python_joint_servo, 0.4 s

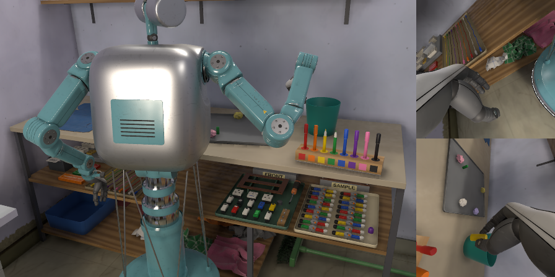R joints -27 38 79 129 87 -90 -61, 277 -529 994, 33 -37 -87, 76 65 1, 4, tips 15 32 124, 17 57 125, 7 45 64. L joints -45 24 -1 104 10 -27 15, 111 323 564, -26 0 -97, -97 0 26, 46, tips 15 -16 124, 21 -77 125, 4 -77 125. Torso joints 270. Base. Camera -1258 -467 1456, 91 19 -38, 19 -98 -4
right.servo_j([-0.469, 0.659, 1.373, 2.253, 1.512, -1.571, -1.064])
right.gripper.move(0.004)
right.move_thumb(0.015, 0.032, 0.124)
right.move_index(0.017, 0.057, 0.125)
right.move_middle(0.007, 0.045, 0.064)
left.servo_j([-0.787, 0.416, -0.024, 1.823, 0.167, -0.478, 0.260])
left.gripper.move(0.046)
left.move_thumb(0.015, -0.016, 0.124)
left.move_index(0.021, -0.077, 0.125)
left.move_middle(0.004, -0.077, 0.125)
torso.move(0.270)
base.move(0.000, 0.000, 0.000)

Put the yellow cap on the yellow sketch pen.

right.servo_j([-0.510, 0.587, 1.531, 2.130, 1.406, -1.586, -1.081])
right.gripper.move(0.000)
right.move_thumb(0.017, 0.043, 0.121)
right.move_index(0.018, 0.047, 0.122)
right.move_middle(0.007, 0.045, 0.063)
left.servo_j([-0.787, 0.416, -0.024, 1.824, 0.167, -0.479, 0.260])
left.move_index(0.021, -0.078, 0.125)
